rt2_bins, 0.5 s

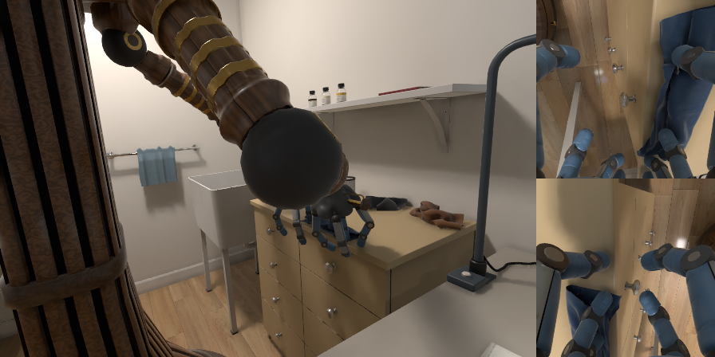R 530 -257 160, 25 -4 -97, -67 71 -21, 57, tips 0 -38 179, 38 0 178, 0 39 179, -39 0 179. L 520 -91 160, 18 -9 -98, 73 68 8, 140, tips 0 81 178, 79 0 179, 0 -79 179, -80 0 179. Base. Camera 0 -781 494, 48 86 -18, 86 -50 -7

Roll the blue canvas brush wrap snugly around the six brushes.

0 128 128 128 128 128 128 180 128 128 128 128 128 128 128 128 128 128 128 128 128 128 129 130 128 128 74 128 127 128 128 128 128 128 128 128 128 128 128 128 128 128
